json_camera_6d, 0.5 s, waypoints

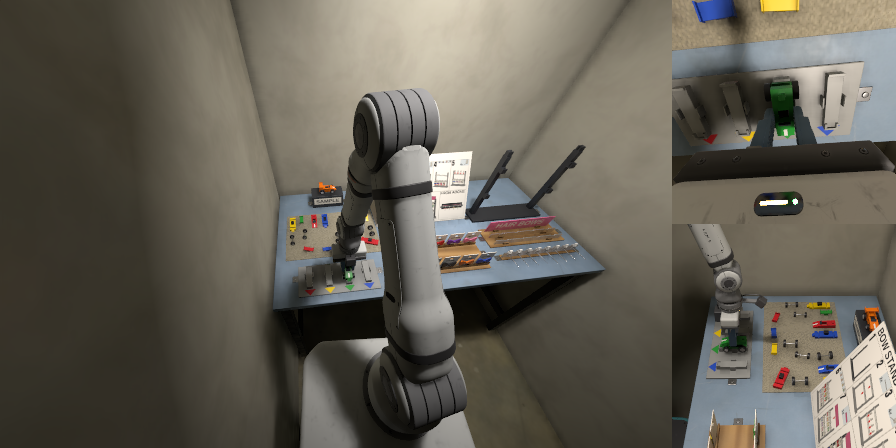R 43 158 818, 1 68 73, 99 -9 8, 24. Base. Head -3 48. Camera 1563, 0 -67 -74
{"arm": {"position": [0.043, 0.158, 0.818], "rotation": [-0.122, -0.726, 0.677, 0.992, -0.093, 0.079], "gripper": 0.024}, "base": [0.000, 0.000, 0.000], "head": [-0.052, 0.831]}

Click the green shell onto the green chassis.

{"arm": {"position": [0.043, 0.169, 0.831], "rotation": [-0.122, -0.726, 0.676, 0.992, -0.093, 0.079], "gripper": 0.013}, "base": [0.000, 0.000, 0.000], "head": [-0.052, 0.831]}
